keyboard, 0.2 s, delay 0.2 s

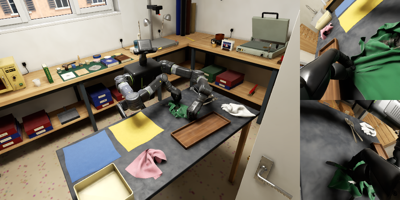R 147 790 1198, 0 100 -1, 99 0 -17, 0, tips 12 43 123, 21 52 124, 8 55 125, -10 43 56, -22 42 51. L 229 809 987, -1 100 0, 81 1 59, 0, tips 16 -50 122, 25 -51 124, 6 -49 124, -10 -43 56, -22 -42 51. Base. Camera 823, -4 54 84, 100 8 0

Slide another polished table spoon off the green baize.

R> a1 w3 q1
